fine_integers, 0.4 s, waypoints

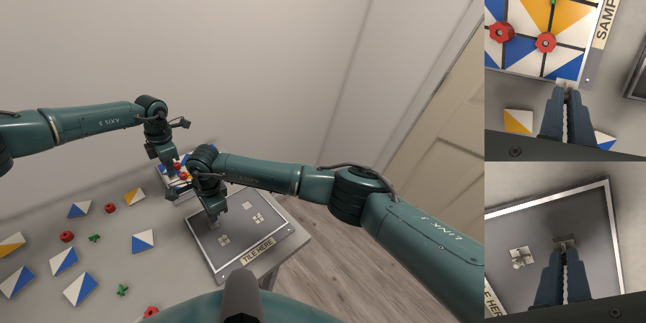R 443 84 58, 0 1 -100, 85 53 1, 6. L 572 222 112, -1 0 -100, -83 -56 1, 6. Base. Head 0 42. Camera 113 0 570, 74 0 -67, 0 -100 0
44341,8428,5805,-15153,-27490,-114,620,57161,22159,11249,27724,-14690,-69,620,0,0,0,-16,7407

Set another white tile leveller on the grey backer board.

44435,8412,4709,-14551,-27812,-117,21,57155,22158,11253,27655,-14770,-69,19,9,0,1,-28,7403
